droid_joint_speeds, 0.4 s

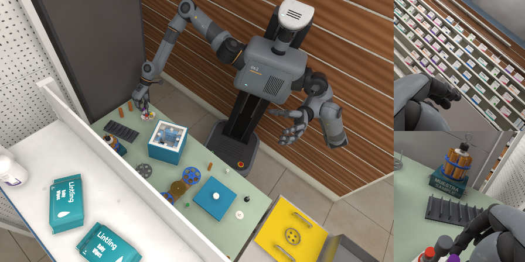R joints 84 130 -139 110 -4 4 113, 370 -554 70, 9 20 -98, 92 -39 1, 1, tips 16 35 123, 25 61 124, 6 44 67, -13 41 60. L joints 19 47 9 143 -142 52 -71, 485 81 480, 49 -87 -1, -85 -48 -21, 96, tips 17 13 122, 29 -106 123, 6 -107 125, -18 -107 121. Torso joints 545. Camera 1035 -56 1049, -56 -14 -82, -40 91 12

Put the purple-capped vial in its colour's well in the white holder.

[0.27, -0.01, -0.28, -0.03, 0.03, -0.05, -0.09, 1.00, 0.000, 0.000, 0.000, 0.000, 0.000, 0.000, 0.000, 0.000, 0.000, 0.000, 0.000, 0.000, 0.00, 0.00, 0.00, 0.00, 0.00, 0.00, 0.00, 0.00, 0.000, 0.000, 0.000, 0.000, 0.000, 0.000, 0.000, 0.000, 0.000, 0.000, 0.000, 0.000, 0.000]
